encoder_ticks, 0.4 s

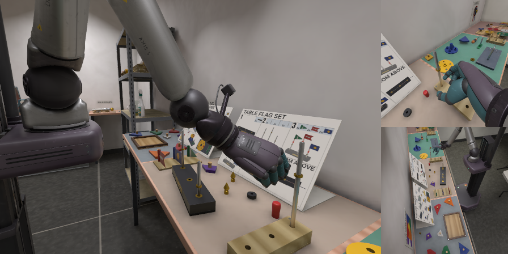R joints 75 41 25 118 -14 -26 41, 438 -364 171, 62 15 -77, 25 -97 1, 21, tips 15 21 124, 16 72 125, 7 43 74, -10 40 66, -22 40 59. Torso joints 801. Base. Camera 63 -586 353, 57 80 -19, 82 -58 0
2904,2517,2329,3393,1893,1757,2513,21,15,21,124,16,72,125,7,43,74,-10,40,66,-22,40,59,801,0,0,2048

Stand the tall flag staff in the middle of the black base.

2791,2568,2246,3291,2041,1765,2491,22,15,21,124,15,72,125,7,43,74,-10,41,66,-21,40,59,801,0,0,2048
